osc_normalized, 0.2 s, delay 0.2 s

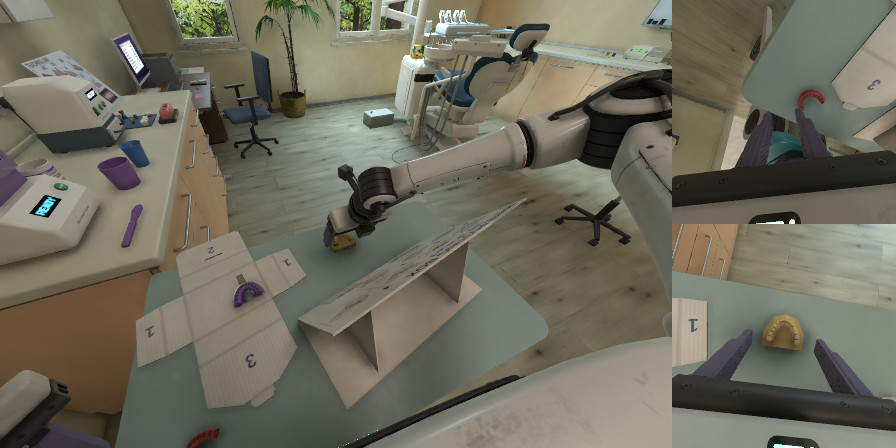R 542 -180 906, 43 4 -90, 9 -100 0, 100. L 204 254 944, -31 -35 -88, 75 -67 0, 36. Base. Camera 147 -25 1370, 68 -22 -70, -31 -95 0

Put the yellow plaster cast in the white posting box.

[0.037, 0.004, -0.091, 0.000, 0.000, 0.000, -0.56, 0.000, 0.000, 0.000, 0.000, 0.000, 0.000, 0.43, 0.000, 0.000, 0.000]
